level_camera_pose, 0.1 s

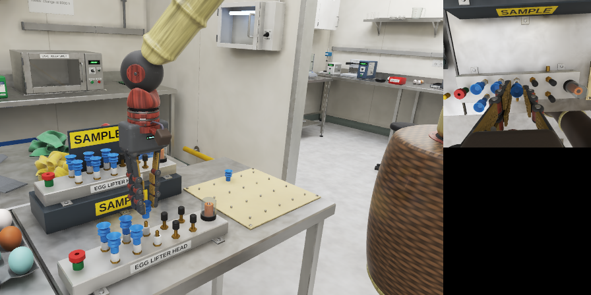R -150 349 680, 1 100 0, 75 0 66, 24. Base. Camera 1319, 1 31 95, 100 -5 0
R463587420501600500575500566024 B500500500

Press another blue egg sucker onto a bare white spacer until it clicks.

R463589420501600500575500566001
